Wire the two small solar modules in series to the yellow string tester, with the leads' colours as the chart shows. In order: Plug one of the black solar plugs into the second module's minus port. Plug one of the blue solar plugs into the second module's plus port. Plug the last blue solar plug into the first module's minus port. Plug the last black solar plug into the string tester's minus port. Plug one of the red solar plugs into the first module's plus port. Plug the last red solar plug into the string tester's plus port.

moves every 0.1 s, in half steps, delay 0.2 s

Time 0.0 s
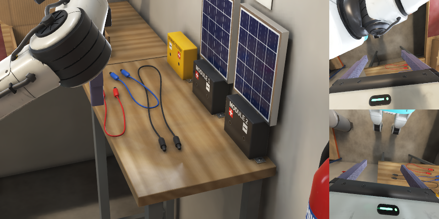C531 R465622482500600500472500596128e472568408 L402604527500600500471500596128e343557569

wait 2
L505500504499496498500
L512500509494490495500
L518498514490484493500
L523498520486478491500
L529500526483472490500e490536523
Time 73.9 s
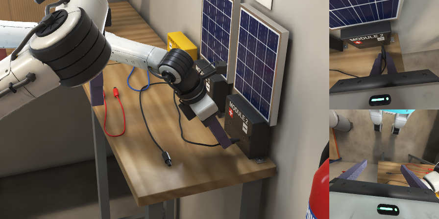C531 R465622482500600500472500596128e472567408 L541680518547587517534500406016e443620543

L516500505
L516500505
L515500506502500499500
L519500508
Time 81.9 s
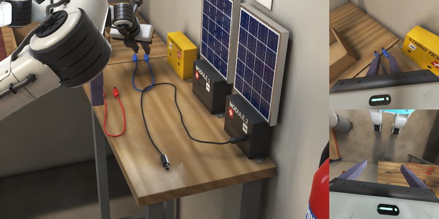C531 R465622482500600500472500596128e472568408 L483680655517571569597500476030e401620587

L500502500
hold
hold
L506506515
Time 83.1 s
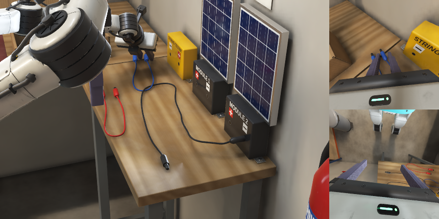C531 R465623482500600500472500596128e472568408 L486688661518570569597500475030e407624583

L500500500500500500470
L500500500
hold
hold
hold
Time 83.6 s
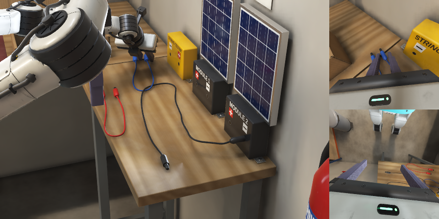C531 R465623482500600500472500596128e472568408 L486688661518570569597500475030e407624583

hold
hold
hold
hold
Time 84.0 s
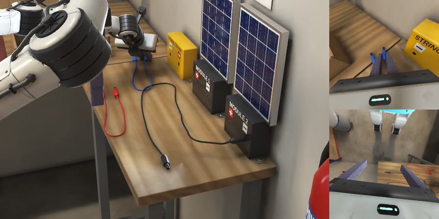C531 R465623482500600500472500596128e472568408 L486688661518570569597500475016e407624583

hold
L500474500
L499448496498502501500
L496424478496506501500
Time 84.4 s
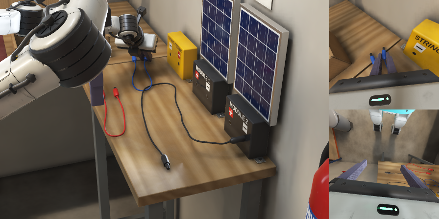C531 R465623482500600500472500596128e472568408 L486688661518570569597500475016e407623584

L492416456496512501500
L487426432497516502500
L485444414495516504500
L487460402495518504500
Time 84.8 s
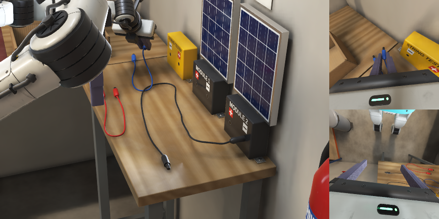C531 R465623482500600500472500596128e472568408 L485674656521571567596500470016e400618588

L490472397495518504500
L497486392494520502500
L507494392494522502500e485492504
L517504392495522504500e500496500
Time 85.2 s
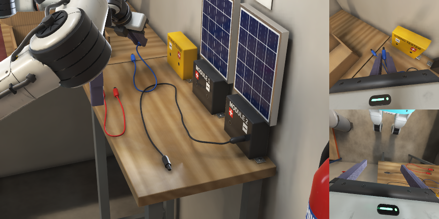C531 R465623482500600500472500596128e472568408 L482664636528573562591501458016e388614592

L524510392495524504500e509500498
L531516394496524501500e519504496
L534518399497524500500
L537520400499524498500
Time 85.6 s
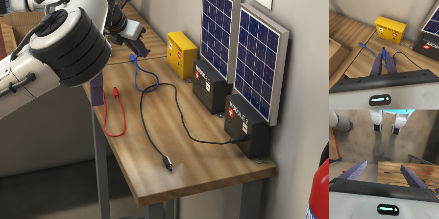C531 R466623482500600500472500596128e472568408 L486664610538576553581501441016e388613592

L537520400499524498500
L540518400499524498500
L541518402500526497500
L544516402500524497500e544510482
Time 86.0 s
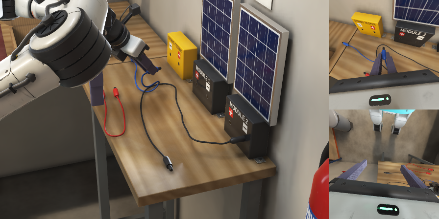C531 R465622482500600500472500596128e472568408 L494668588547576545570500428016e396617590

L545516404500524497500e550508477
L548512404502522496500
L547512407502522496500
L549514406502520496500
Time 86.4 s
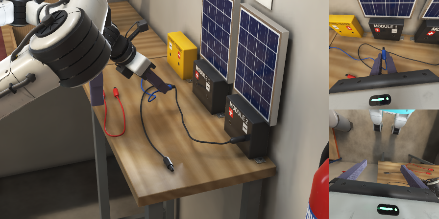C531 R465623482500600500472500596128e472568408 L503671570555575538557499418016e403618586

L550514407502518493500
L557516410502516493500
L563516420504516495500e557510450
L566518445502514496500
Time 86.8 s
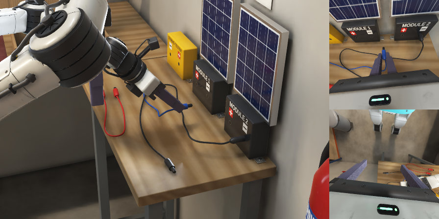C531 R465622482500600500472500596128e472568408 L515674547564571530543499410016e419624576

L566514471502510496500
L551514492
L535508504
L519504508
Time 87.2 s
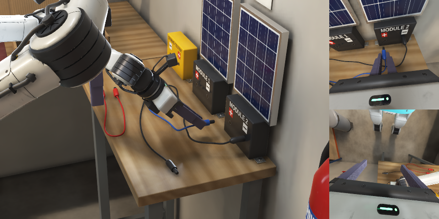C531 R465623482500600500472500596128e472568408 L529678536567569526535500406016e427625567

L509502506
hold
hold
hold
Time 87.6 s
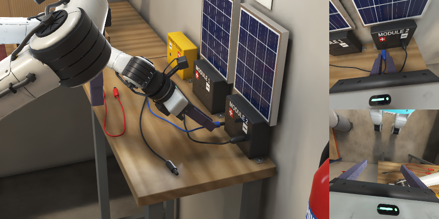C531 R465623482500600500472500596128e472568408 L533679538568569525535500406016e428625566

hold
hold
hold
hold
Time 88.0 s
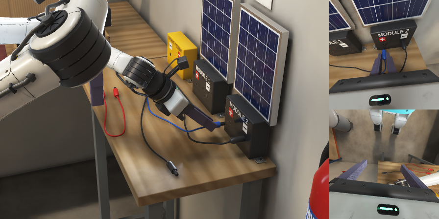C531 R465623482500600500472500596128e472568408 L533679538568569525535500406016e428625566

hold
hold
hold
hold
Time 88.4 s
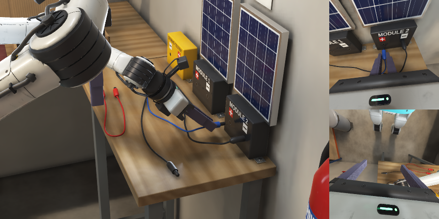C531 R465623482500600500472500596128e472568408 L533679538568569525535500406016e428625566

hold
hold
hold
hold
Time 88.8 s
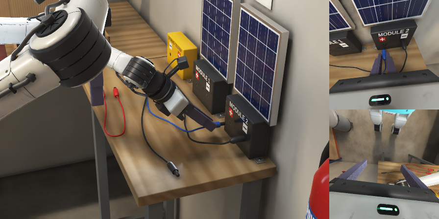C531 R465623482500600500472500596128e472568408 L533679538568569525535500406016e428625566

hold
hold
hold
hold
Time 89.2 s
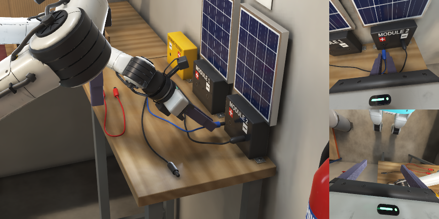C531 R465623482500600500472500596128e472568408 L533679538568569525535500406016e428625566

hold
hold
hold
hold
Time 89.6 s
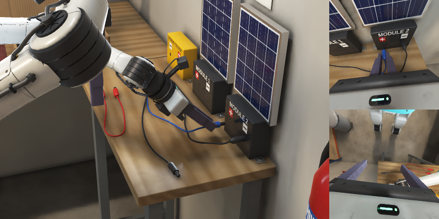C531 R465623482500600500472500596128e472568408 L533679538568569525535500406016e428625566

hold
hold
hold
hold
